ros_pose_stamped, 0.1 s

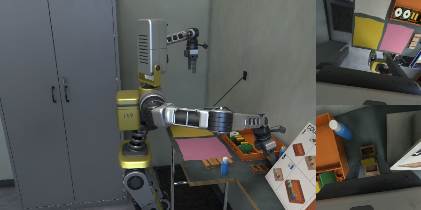R 573 -257 57, 38 2 -93, 5 -100 0, 49. L 310 258 388, 0 0 -100, 0 -100 0, 110. Base. Camera -30 -1273 674, 8 95 -31, 100 -9 -1
right_pose: {position: {x: 0.5731, y: -0.2570, z: 0.0565}, orientation: {x: -0.981, y: -0.024, z: -0.193, w: 0.006}}
right_gripper: {position: 0.0486}
left_pose: {position: {x: 0.3104, y: 0.2581, z: 0.3877}, orientation: {x: -1.000, y: 0.000, z: 0.000, w: 0.000}}
left_gripper: {position: 0.1100}
base: {forward: 0.0000, left: 0.0000, turn_left: 0.000}

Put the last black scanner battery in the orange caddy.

right_pose: {position: {x: 0.5729, y: -0.2570, z: 0.0565}, orientation: {x: -0.981, y: -0.024, z: -0.192, w: 0.006}}
right_gripper: {position: 0.0416}
base: {forward: 0.0000, left: -0.0001, turn_left: 0.000}
